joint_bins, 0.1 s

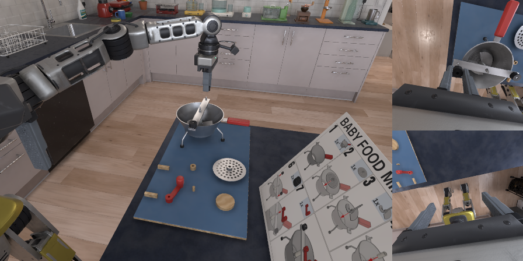R joints 141 28 -99 99 -44 98 -109, 331 -80 1222, 0 0 -100, 0 -100 0, 110. L joints 121 56 -127 38 109 -97 154, 470 581 1080, 0 0 -100, -8 -100 0, 24. Torso joints 413. Base. Camera 574 -219 1438, -14 81 -57, 98 18 2

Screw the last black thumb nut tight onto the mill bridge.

128 128 128 128 128 128 128 255 124 132 129 133 127 133 130 1 128 128 128 128
